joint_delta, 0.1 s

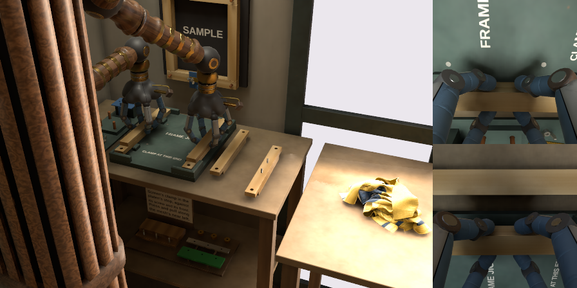R joints -62 68 124 77 109 54 11, 609 -13 45, -1 0 -100, -77 63 1, 47, tips 0 -34 177, 33 -1 178, -1 33 177, -33 1 177. L joints -11 6 11 89 -1 -95 51, 585 231 45, 0 -1 -100, -63 -78 1, 46, tips 0 33 178, 32 1 177, -1 -33 177, -33 -2 177. Torso joints 603. Base. Camera -626 -723 895, 75 41 -52, 48 -88 -1

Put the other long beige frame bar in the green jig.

R505492502486502493504485t500504498i494504497m504495498r505496498 L501500500488500513499485t500495498i493496497m504505498r504504499 B500500500
